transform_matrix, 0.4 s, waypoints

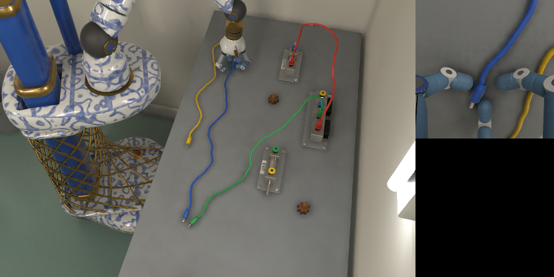R 491 93 2, -1 -1 -100, -88 47 0, 33, tips 0 -24 133, 21 12 133, -21 12 132. Base. Camera 249 -1044 1174, 8 57 -82, 99 -13 0
matrix: -0.467 -0.884 -0.008 0.491 -0.884 0.467 -0.005 0.093 0.008 0.004 -1.000 0.002; gripper: 0.033; thumb: 0.000 -0.024 0.133; index: 0.021 0.012 0.133; middle: -0.021 0.012 0.132
base: 0.000 0.000 0.000

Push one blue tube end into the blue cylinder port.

matrix: -0.456 -0.890 -0.005 0.491 -0.890 0.456 -0.005 0.091 0.006 0.002 -1.000 -0.002; gripper: 0.028; thumb: 0.000 -0.021 0.132; index: 0.018 0.011 0.132; middle: -0.018 0.011 0.132
